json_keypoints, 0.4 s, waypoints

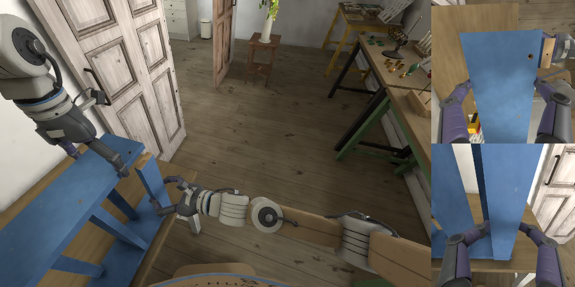R 336 158 189, 35 89 -29, 93 -37 0, 43, tips 0 -27 145, 0 32 145. L 322 242 356, 0 -1 -100, -35 -94 1, 103, tips 0 60 147, 0 -59 147. Base. Camera 95 -2 671, 66 -2 -75, -4 -100 0
{"right": {"points": [293.5, 51.0, 223.6, 306.8, 169.3, 188.7, 365.0, 146.2, 188.9], "thumb": [0.0, -27.3, 144.7], "index": [0.0, 31.8, 145.4]}, "left": {"points": [322.7, 242.3, 476.1, 300.6, 184.2, 356.5, 344.0, 298.8, 355.6], "thumb": [0.0, 59.9, 146.7], "index": [0.0, -59.2, 147.0]}, "base": [0.0, 0.0, 0.000]}

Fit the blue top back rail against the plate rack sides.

{"right": {"points": [294.6, 51.3, 222.6, 314.8, 166.5, 186.7, 359.1, 149.0, 186.9], "thumb": [0.0, 8.7, 128.7], "index": [0.0, -21.2, 114.4]}, "left": {"points": [323.1, 243.0, 475.7, 303.6, 192.0, 356.1, 341.7, 292.6, 355.4], "thumb": [0.0, 14.9, 141.7], "index": [0.0, 7.9, 131.1]}, "base": [0.1, 0.0, 0.000]}
